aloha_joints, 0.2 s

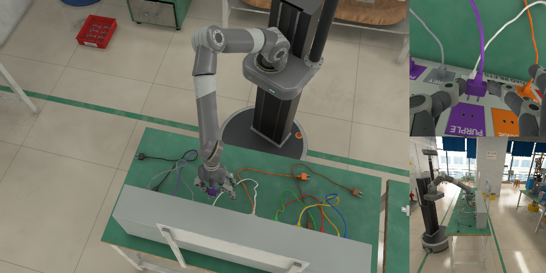R joints 23 52 51 95 -63 56 -95, 670 152 986, 13 10 -99, -58 81 1, 30, tips 0 -29 175, 30 88 179, 0 25 178, -30 88 179. Torso joints 842. Base. Camera 1091 554 2471, -35 -35 -87, -64 77 -5
[0.404, 0.904, 0.895, 1.649, -1.099, 0.973, -1.664, 0.20, 0.000, -0.029, 0.175, 0.030, 0.088, 0.179, 0.000, 0.025, 0.178, -0.030, 0.088, 0.179, 0.842, 0.000, 0.000, 0.000]

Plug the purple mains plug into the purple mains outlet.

[0.353, 0.937, 0.874, 1.566, -1.106, 1.004, -1.680, 0.10, 0.000, -0.011, 0.170, 0.030, 0.092, 0.178, 0.000, -0.003, 0.167, -0.030, 0.092, 0.178, 0.842, 0.000, 0.000, 0.000]
